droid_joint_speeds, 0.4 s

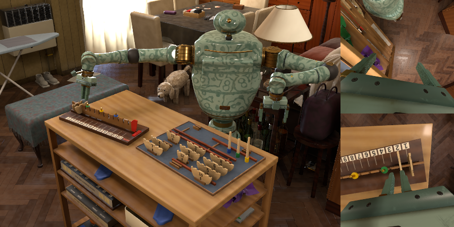R joints 126 108 -103 68 -129 99 -44, 269 -780 126, 26 -13 -96, -44 -90 0, 17. L joints 97 60 -93 132 121 -106 105, 371 234 95, 0 0 -100, 0 100 0, 110. Torso joints 304. Base. Camera 2096 -94 1016, -88 -10 -47, -11 99 -1

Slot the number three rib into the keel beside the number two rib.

[0.02, 0.08, 0.04, 0.79, -0.08, 0.25, 0.18, 0.85, 0.01, 0.00, 0.00, 0.00, 0.01, 0.00, 0.01, 0.00, -0.002, 0.000, 0.000, 0.000]
